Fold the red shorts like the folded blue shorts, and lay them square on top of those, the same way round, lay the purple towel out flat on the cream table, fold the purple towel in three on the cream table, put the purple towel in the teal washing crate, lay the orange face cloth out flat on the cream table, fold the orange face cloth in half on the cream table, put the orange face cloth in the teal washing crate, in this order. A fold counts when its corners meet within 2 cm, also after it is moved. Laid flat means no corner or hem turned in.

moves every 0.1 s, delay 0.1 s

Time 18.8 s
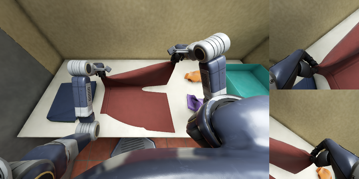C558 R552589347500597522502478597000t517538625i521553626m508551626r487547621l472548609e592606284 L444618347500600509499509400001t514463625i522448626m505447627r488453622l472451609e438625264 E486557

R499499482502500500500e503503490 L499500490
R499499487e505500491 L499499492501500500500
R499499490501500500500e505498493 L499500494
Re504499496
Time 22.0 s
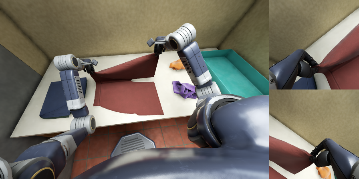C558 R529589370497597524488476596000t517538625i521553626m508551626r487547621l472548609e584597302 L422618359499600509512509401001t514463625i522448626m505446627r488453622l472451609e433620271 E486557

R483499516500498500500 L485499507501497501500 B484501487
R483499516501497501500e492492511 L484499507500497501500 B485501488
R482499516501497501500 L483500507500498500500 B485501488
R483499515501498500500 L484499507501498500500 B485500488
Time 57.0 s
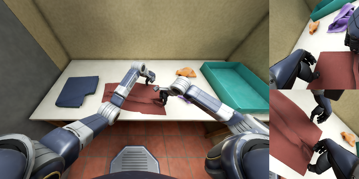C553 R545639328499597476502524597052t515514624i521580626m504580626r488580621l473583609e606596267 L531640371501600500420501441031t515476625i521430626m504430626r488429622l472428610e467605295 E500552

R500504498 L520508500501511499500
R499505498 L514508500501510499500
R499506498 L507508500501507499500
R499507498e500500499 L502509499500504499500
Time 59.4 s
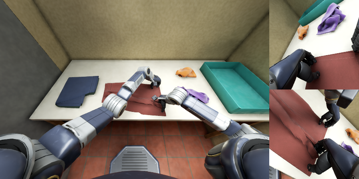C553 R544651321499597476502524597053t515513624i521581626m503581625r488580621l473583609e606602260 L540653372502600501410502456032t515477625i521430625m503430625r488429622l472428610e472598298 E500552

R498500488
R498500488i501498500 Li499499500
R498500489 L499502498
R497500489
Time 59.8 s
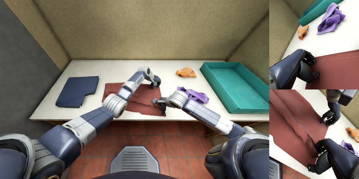C553 R543651317499597476502524597053t515513624i521581625m504582625r488580621l473583609e607602257 L540653372502600501410502457031t515476624i521430625m504430625r488429622l472428610e472598298 E500552

R498501490m500498500 Lt500498500i500501500m500501500r500506500l500505500
R498501491 Lt501494499i500503499m500502499
R498500492i499498500 Lt501490498i500504499m500503499
R498500493 Lt501492498
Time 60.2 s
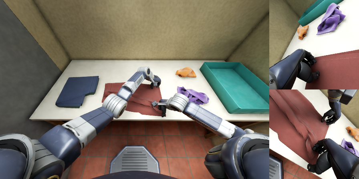C553 R543651313499597476502524597053t515513624i522581625m504581625r488580621l473583609e607603255 L540653372502600501410502457028t515474624i521432624m504431625r488434622l472432610e472599298 E500552

R499501495 Lt500495499i500502500l500501499
R499501496m499499500 Lt500499500r500501500
R499500497 Lt500501501i500500501l500501500
Lt500502501i500499501l500501500
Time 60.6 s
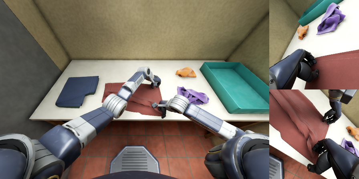C553 R542651311499597476502524597052t515513624i521580625m504580625r488580621l473583609e607603254 L540653372502600501410502457023t515470623i521434624m504432625r488436622l472433609e472599298 E500552

Lr500501500
Ll500502500
Lt500502501m500501501r500501500
R500500497m501500500
R500500495 Lr500501500
R501501493 Lr500502500l500501500
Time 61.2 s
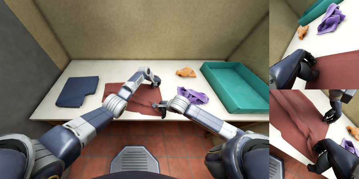C553 R542651311499597476502524597052t515513624i521580625m504580625r488580621l473583609e608603253 L540653372502600501410502457023t515471624i521434625m504433625r488437622l472436609e472599298 E500552

R501501492
R501500490
R502500489
R502501488i501499500m499500500
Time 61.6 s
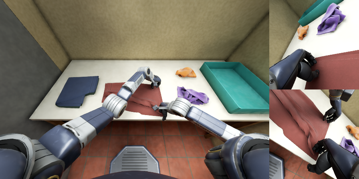C553 R543651307499597476502524597052t515513624i521580625m504580625r488580621l473583609e609602250 L540653372502600501410502457023t515471624i521434625m504433626r488439622l472436609e472598298 E500552

R502501487
R502500487i500497500
R502501488i500494500
R501501489 Li500500501
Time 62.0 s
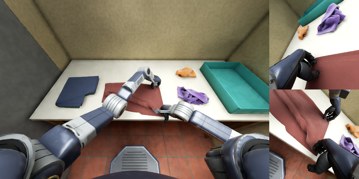C553 R544651302499597477502523597055t515513624i522585625m504580625r488580621l473583609e610601245 L540653372502600501410502457023t516472624i521433625m504434625r488439622l472436609e472598298 E500552

R500501490i499491500 Lm500501500
R500498491i499490500 Ll500501500
R499494492i499489499 Lt498500500r500501500
R498489497i500497500 Lt498499500i500501499m500501500
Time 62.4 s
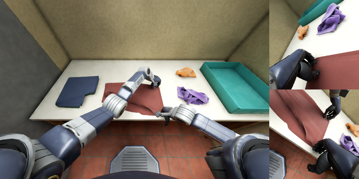C553 R544649299499597476502524597050t515513624i521576625m504580625r488580621l473583609e610601243 L540653372502600501410502456023t517472624i521434626m504434625r488439622l472437609e472598298 E500552

R495486501i500503500
R492486505i500505500e497501520 Ll501501500
R489487508e495502525
R488489510
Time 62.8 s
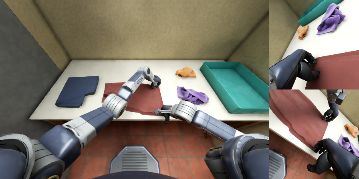C553 R542643301500597475502525597052t515513624i521580625m504580625r488580621l473583609e609601251 L540653372502600501410502456022t517472624i521434625m504435625r488440622l473438609e472598298 E500552

R489490510
R491492508
R493495505
R496498502
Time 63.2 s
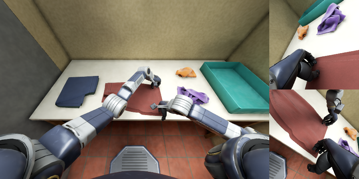C553 R538640305500597475502525597052t515513624i521580625m504580625r488580621l473583609e607602258 L540653372502600501410502456022t517472624i521435625m504435625r488440622l473438609e472598298 E500552

R498499501
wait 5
R499500500
hold
hold
hold
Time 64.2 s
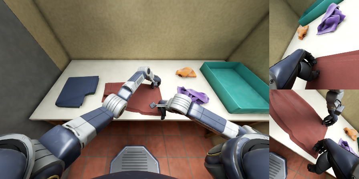C553 R538640305499597475502525597052t515513624i521580625m504580625r488580621l473583609e606602259 L540653372502600501410502456022t517472624i521435625m504435625r488440622l473438609e472598298 E500552

R499499499t500509500i500492500m500492500r500492500l500494500 L497499499t498501500i500499500m500499500r500498500l499498500
R499499499500499500500t500505500i500498500m501499500r500494500 L497497499t498507500i500493500m500493500r500491501l499490501
R499498500501498500500t501517497i500492499m501496499r500495500l500494500 L497493498t499513500i500488500m500487500r500487500l500487501
R499497501502498500500t500504500i500496500m500495500r500495500l500494500 L497488498t499514500i500487500m500486500r500483500l500487500
R499496500502497500500t500502500m500495500r500496500 L496485497t500509500r500487499l501487499
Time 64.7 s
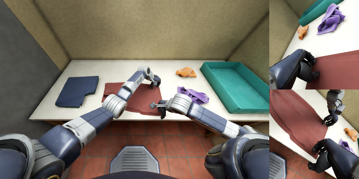C553 R537639305500597476500524597036t515525623i521574625m504576625r488574622l473576609e607602258 L539651371501600501410502457040t515480624i521426625m504426626r488430622l472428610e471600297 E500552

R499496500501497500500i500497501m500496501 L495484496l500491499
R499496502502496500500t500507499i500496500m500499500 L493485496500498500500
R499496503503495501500t502521495i500490498m500495499 L490486495499496500500
R498496503502496501500t500503500i500498500m500498500 L484487494498492501500
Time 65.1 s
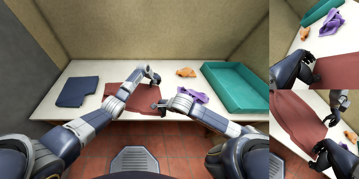C553 R537638307501598479494521598028t515527623i521569625m504571625r488571622l473572609e608600257 L537644370501600501411502455052t515487624i521420625m504419626r488419621l472417609e469603296 E500552

R497496503502496501500t499493501i500502500 L477488493497489502500
R497497504502495500500t499487503i500505501 L471489492497489502500
R497497504502495500500m500501500 L466490491497489501500
R496497504503496501500 L461491489497488501500
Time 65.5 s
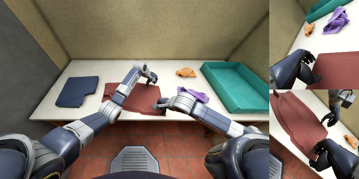C553 R537637309501598482487518598029t515525624i521569625m504569625r488571622l473572609e608599258 L526639367499600497419498441052t515487624i521420625m504419626r488419621l472417609e463610293 E500552

R496497504503496501500 L457491489497488502500
R496497505502495500500 L455492488497489502500
R496497506502495500500 L454493487497489502500
R495497506503496501500 L453495487497488502500
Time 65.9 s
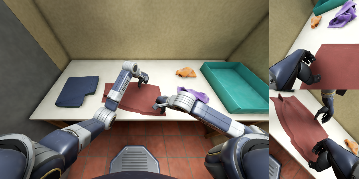C553 R536635312502599486480514597031t515524624i521570625m504570625r488571622l473572609e609599259 L507636363498600493431494427052t515487624i521420625m504419626r488419621l472417609e455618287 E500552

R495497506503496501500 L454495487497488502500
R495497506502495501500 L456497487497489502500
R495497507502495500500 L458498487497489502500
R495497508503496500500 L460499487497488502500
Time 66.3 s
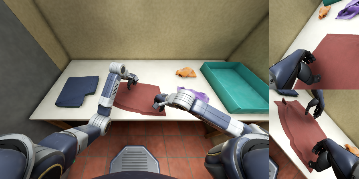C553 R534634315501599490472510596031t515524624i521570625m504570625r488571622l473572609e609598260 L485634357498599488448489415052t515487624i521420625m504419626r488419621l472417609e449623282 E500552

R495497508503496501500 L462500486497488502500
R495497510502496501500 L463501485497489502500
R494497511502495500500e499495509 L463501485497489502500
R494498511502495500500e499494509 L463501484497488502500
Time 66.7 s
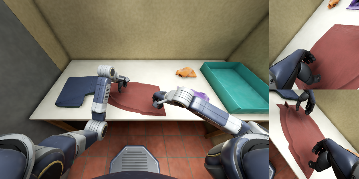C553 R532633320501600493467507594031t515524624i521570625m504570625r488571622l473572609e608597263 L470634351498599484463484409052t515487624i521420625m504419626r488419621l472417609e445626277 E500552

R494498512503496501500e497496509 L462502483497488502500
R493497513503496501500 L462503483497489502500
R493497514502495501500 L464503483497489502500
R494498513502496501500 L467503484497490502500
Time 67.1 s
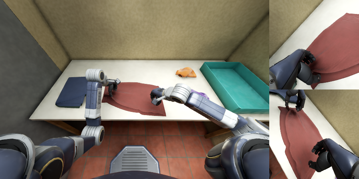C553 R529632326501600496460504592031t515524624i521570625m504570625r488571622l473572609e607596267 L454636344498598480480480404052t515487624i521420625m504419626r488419621l472417609e442629271 E500552

R495498511502497500500 L471503485498491502500
R495498510502497500500 L476503487498492501500
R496499508502497500500 L480503490498494501500
R497499506 L486503492499496501500
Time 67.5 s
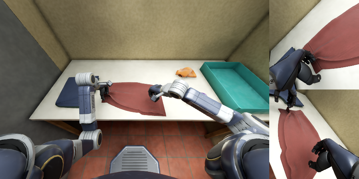C553 R527632331501600499455501589031t515524624i521570625m504570625r488571622l473572609e606595270 L442637338499597476494476403052t515487624i521420625m504419626r488419621l472417609e440631267 E500552

R498499503501499501500 L490502494500497501500
R499499501 L494500496
R500500500500500500500
L500500499
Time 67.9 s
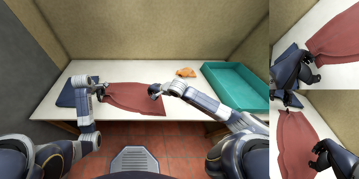C553 R526632333500600500454500589031t515524624i521570625m504570625r488571622l473572609e606595271 L438638336499597476498476403052t515487624i521420625m504419626r488419621l472417609e440631266 E500552

hold
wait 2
R500499498
hold
hold
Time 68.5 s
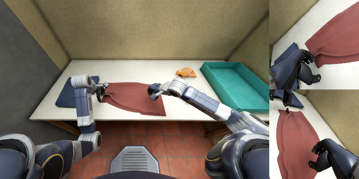C553 R527632333500600500454500589031t515524624i521570625m504570625r488571622l473572609e606595271 L438638336499597476497476403052t515487624i521420625m504419626r488419621l472417609e440631266 E500552

hold
B504499500
B514495500
R500500500 B525490499
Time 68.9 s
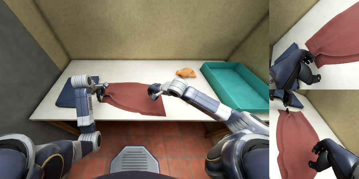C552 R527631334500600500454500589031t515524624i521570625m504570625r488571622l473572609e606595271 L438638338499597476497476403052t515487624i521420625m504419626r488419621l472417609e440632266 E500552

L502501503499500500500 B530488499
B526491499
B513496500
hold
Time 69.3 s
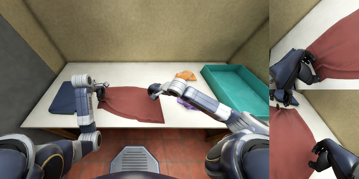C553 R526633332500600499454501589031t515524624i521570625m504570625r488571622l473572609e604595268 L438638335499597474498474403052t515487624i521420625m504419626r488419621l472417609e438631263 E500552

hold
hold
L500501503
L501502505
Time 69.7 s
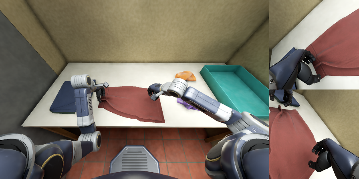C553 R527632333500600500454500589031t515524624i521570625m504570625r488571622l473572609e606595272 L438638337499597476497476403052t515487624i521420625m504419626r488419621l472417609e440631267 E500552

hold
hold
hold
hold
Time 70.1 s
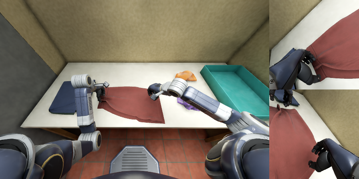C553 R527632333500600500454500589031t515524624i521570625m504570625r488571622l473572609e606595271 L438638336499597475497475403052t515487624i521420625m504419626r488419621l472417609e440631266 E500552

L498501500502500500500t500496500i500503500m500504500r500503500l500504500
L497504500505500500500t500494500i500505500m500505500r500505500l500506500
L495506499508500500500m500505500
L494508499510500500500t500496500i500504500m500505500r500505500l500506500
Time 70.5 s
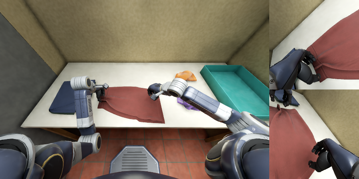C553 R527632333500600500454500589031t515524624i521570625m504570625r488571622l473572609e606595271 L436640337499599484497484401042t515482624i521424625m504424625r488424621l472423609e440633261 E500552

L495511499513500499500t500496500i500504500m500505500r500505500
L496513499514500499500i500504500
L497514499510499500500t500497499i500501500m500501499
L499514499t501487498i500506499m500504499
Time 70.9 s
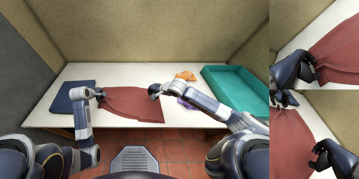C553 R527632333500600500454500589031t515524624i521570625m504570625r488571622l473572609e606595271 L435645338500600500498500400035t515478624i521428625m504429625r488428621l472426609e441636248 E500552

L500513499t500497500i500501500m500501500
L500511499t501491499i500505500m500503500
L500508499t499506501i500498501m500498501
L500506499
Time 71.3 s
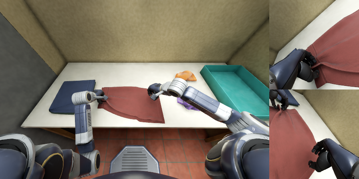C553 R527632333500600500454500589031t515524624i521570625m504570625r488571622l473572609e606595271 L435650338500600500498500400025t516471623i521432625m504431625r488428621l472426609e442636244 E500552

hold
hold
hold
Lt500496500i500504500m500505500r500504500l500505500
Li500505500m500506500
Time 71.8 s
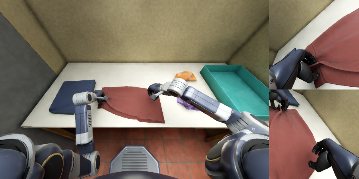C553 R527632333500600500454500589031t515524624i521570625m504570625r488571622l473572609e606595271 L435651338500600500498500400032t515476624i521430625m504430626r488429621l472427609e442636244 E500552

Lt500496500i500505500m500506500r500505500l500505500
Lt500496500i500505500m500506499r500505500l500505500
Li500505500m500506500l500505500
Lt500497500i500506500m500505500r500505500l500505500
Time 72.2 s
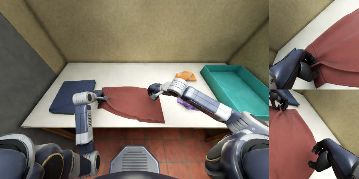C553 R527632333500600500454500589031t515524624i521570625m504570625r488571622l473572609e606595271 L435651338500600500498500400018t515471624i521437626m504439626r488436621l472435609e442636244 E500552

Lt500497500i500506500m500505500r500505500l501505500
Lt500496500i500506500m500506500r500505500l501505500
Lt500496500i500506500m500506500r500505500l500505500
Lt500496500i500506500m500505500r500505500l500505500
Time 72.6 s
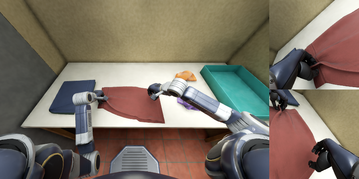C553 R527632333500600500454500589031t515524624i521570625m504570625r488571622l473572609e606595271 L435651338500600500498500400007t515467624i521445626m504445626r488442622l472441609e442636244 E500552

Lt500496500i500506499m500506499r500505500l500505500
Lt500496500i500507499m500506499r500505500l500505500
Lt500495500i500506499m500505500r500505500l500505500
Lt500494500m500505500r500505500l500505500
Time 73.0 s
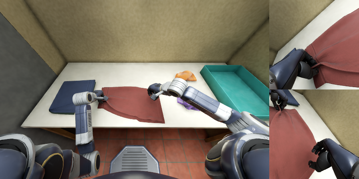C553 R527632333500600500454500589031t515524624i521570625m504570625r488571622l473572609e606595271 L435651338500600500498500400001t515465625i521449626m504449626r488447622l472447609e442636244 E500552

Lt500495499r500505500l500504500
Lt501482494i499510496m500506496r500504500
Lt503468486i498518492m501510494
Lt505458478i497524488m501513492
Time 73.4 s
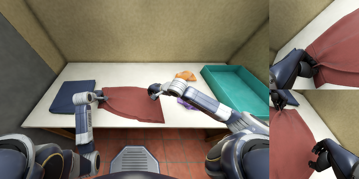C553 R527632333500600500454500589031t515524624i521570625m504570625r488571622l473572609e606595271 L435651338500600500498500400000t515464625i521450626m504450626r488452622l472451609e442636244 E500552

hold
hold
hold
L499499498501500500500
L499499497502500500500
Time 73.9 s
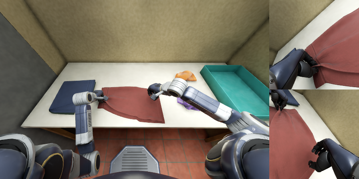C553 R527632333500600500454500589031t515524624i521570625m504570625r488571622l473572609e606595271 L435651338500600501498501400000t516462625i521449626m505450626r488453622l472451609e442636244 E500552

L499499496504500500500
L499499495505500500500
L499498493507500500500
L499498492508500500500t505461478
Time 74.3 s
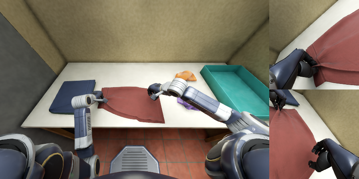C553 R527632333500600500454500589031t515524624i521570625m504570625r488571622l473572609e606595271 L435650336500600509498509400000t516462625i521449626m505450626r488453622l472451609e443636237 E500552

L499498491509500500500
L500499491510500500500
L499499491511500500500
L499500491511500499500
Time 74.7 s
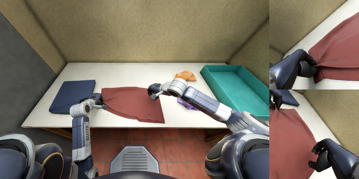C553 R527632333500600500454500589031t515524624i521570625m504570625r488571622l473572609e606595271 L434650333500597523498523403000t516461625i521449626m505450626r488453622l472451609e445634225 E500552

L499501490511500499500
L499501490511500500500
L499501491510500500500
L499501493508500500500
